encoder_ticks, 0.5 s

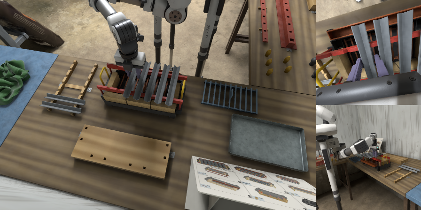R joints 72 105 -74 125 -69 94 -136, 609 -46 133, 0 -1 -100, -19 98 -1, 33. Torso joints 514. Base. Camera 1013 267 770, -42 -22 -88, -41 91 -3
2873,3243,1206,3465,1266,3122,504,33,514,0,0,2048

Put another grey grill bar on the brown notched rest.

2872,3249,1216,3460,1276,3128,503,18,515,0,0,2048
